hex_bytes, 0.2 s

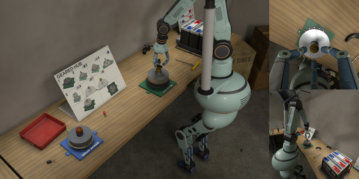R 143 955 1430, -5 100 0, 65 3 76, 45, tips 0 -30 146, 26 15 146, -26 15 146. Base. Camera 1133, -1 63 77, 100 1 0

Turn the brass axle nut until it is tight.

8107FA6B98A491E7FEAEC800800800800800800800800800800800800
